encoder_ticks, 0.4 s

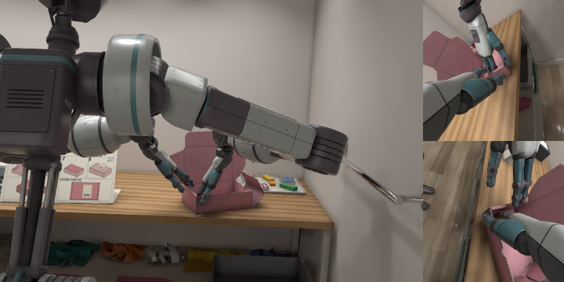R joints 45 70 -34 117 65 -76 -27, 546 -424 848, -8 -47 -88, 46 76 -45, 57, tips 89 108 107, 46 178 118, 8 192 123. L joints 83 15 -82 117 36 -89 39, 521 -176 883, 5 26 -97, -64 75 16, 59, tips 88 -108 107, 49 -184 108, 8 -192 123. Torso joints 474. Base. Camera -931 -379 1329, 98 1 -17, 2 -100 3
2564,2848,1658,3380,2791,1186,1741,57,89,108,107,46,178,118,8,192,123,2993,2222,1115,3377,2460,1031,2496,59,88,-108,107,49,-184,108,8,-192,123,474,0,0,2048

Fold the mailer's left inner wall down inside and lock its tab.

2577,2832,1643,3370,2777,1148,1740,42,86,110,106,47,181,114,13,188,128,2981,2217,1098,3352,2446,1050,2493,58,89,-108,107,47,-180,114,8,-193,121,475,0,0,2048
